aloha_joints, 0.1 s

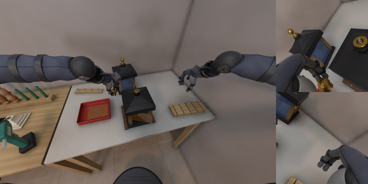R joints 127 64 -124 116 81 -53 40, 527 -262 242, 0 0 -100, 97 26 0, 40, tips 15 19 125, 23 74 125, 6 74 125, -10 40 66, -22 39 60. L joints 118 48 -111 125 72 -63 68, 489 131 241, 0 0 -100, -97 26 0, 20, tips 15 -28 124, 24 -64 126, 6 -64 125, -10 -43 56, -22 -42 51. Torso joints 696. Base. Head 0 45. Camera 131 0 590, 71 0 -70, 0 -100 0
[2.068, 0.838, -1.933, 2.181, 1.250, -1.099, 1.191, 0.21, 0.015, -0.028, 0.124, 0.024, -0.064, 0.126, 0.006, -0.064, 0.125, -0.010, -0.043, 0.056, -0.022, -0.042, 0.051, 2.224, 1.121, -2.158, 2.024, 1.421, -0.933, 0.701, 0.42, 0.015, 0.019, 0.125, 0.023, 0.074, 0.125, 0.006, 0.074, 0.125, -0.010, 0.040, 0.066, -0.022, 0.039, 0.060, 0.696, 0.000, 0.000, 0.000, 0.001, 0.782]

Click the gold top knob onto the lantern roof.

[2.078, 0.721, -1.880, 2.061, 1.328, -1.121, 1.170, 0.06, 0.016, -0.033, 0.123, 0.023, -0.061, 0.125, 0.006, -0.062, 0.124, -0.010, -0.042, 0.056, -0.021, -0.042, 0.051, 2.223, 1.122, -2.158, 2.023, 1.422, -0.932, 0.699, 0.42, 0.015, 0.019, 0.124, 0.023, 0.075, 0.125, 0.006, 0.074, 0.125, -0.010, 0.041, 0.066, -0.021, 0.039, 0.060, 0.696, 0.000, 0.000, 0.000, 0.002, 0.783]
